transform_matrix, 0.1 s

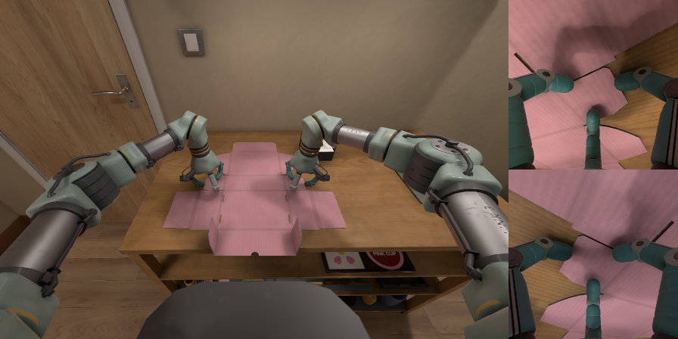R 606 -161 4, 0 10 -99, 1 99 10, 50, tips 0 -34 133, 28 16 133, -28 16 133. L 607 145 4, 0 -10 -99, 1 99 -10, 50, tips 0 34 133, 28 -16 132, -28 -16 133. Base. Head -1 42. Camera 111 -1 530, 74 -1 -67, -1 -100 0
right matrix: -1.000 0.006 0.001 0.606 0.006 0.995 0.100 -0.161 0.000 0.100 -0.995 0.004; gripper: 0.050; thumb: 0.000 -0.034 0.133; index: 0.028 0.016 0.133; middle: -0.028 0.016 0.133
left matrix: -1.000 0.014 -0.005 0.607 0.015 0.995 -0.103 0.145 0.003 -0.103 -0.995 0.004; gripper: 0.050; thumb: 0.000 0.034 0.133; index: 0.028 -0.016 0.132; middle: -0.028 -0.016 0.133
base: 0.000 0.000 0.000
head: -0.010 0.733

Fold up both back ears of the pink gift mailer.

right matrix: -1.000 0.005 0.000 0.605 0.005 0.995 0.103 -0.159 0.001 0.103 -0.995 0.006; gripper: 0.048; thumb: 0.000 -0.031 0.132; index: 0.027 0.016 0.133; middle: -0.027 0.016 0.133
left matrix: -1.000 0.015 -0.007 0.607 0.016 0.994 -0.106 0.143 0.005 -0.106 -0.994 0.006; gripper: 0.048; thumb: 0.000 0.030 0.132; index: 0.028 -0.016 0.133
head: -0.013 0.731
